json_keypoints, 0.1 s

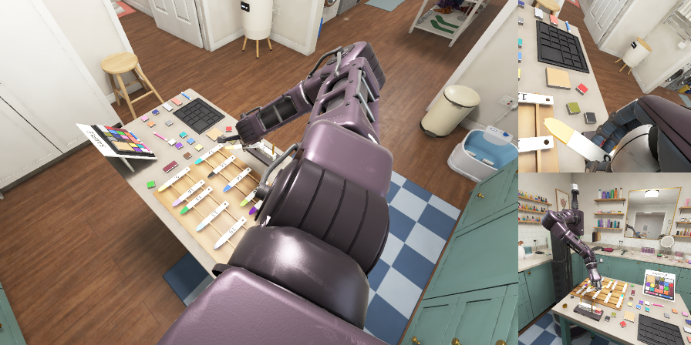R 351 -509 107, 6 1 -100, 49 -87 2, 14, tips 12 25 105, 21 50 106, 5 52 105, -8 35 48, -18 35 43. Base. Head -64 56. Camera 82 -67 706, 24 -50 -83, -90 -44 0
{"arm": {"points": [343.8, -510.7, 226.5, 343.1, -494.5, 106.4, 359.6, -523.9, 107.1], "thumb": [12.4, 24.7, 104.7], "index": [20.8, 50.4, 105.6], "middle": [5.4, 51.7, 105.3], "ring": [-8.1, 34.7, 48.0], "little": [-18.3, 34.9, 43.2]}, "base": [0.0, 0.0, 0.000], "head": [-1.121, 0.976]}

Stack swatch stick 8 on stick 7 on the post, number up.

{"arm": {"points": [338.2, -525.8, 232.0, 341.5, -516.4, 112.0, 348.1, -535.3, 112.4], "thumb": [13.6, 35.0, 102.2], "index": [19.4, 44.2, 103.8], "middle": [5.2, 47.2, 103.6], "ring": [-8.1, 35.7, 47.0], "little": [-17.8, 34.2, 43.6]}, "base": [0.0, 0.2, 0.000], "head": [-1.119, 0.976]}
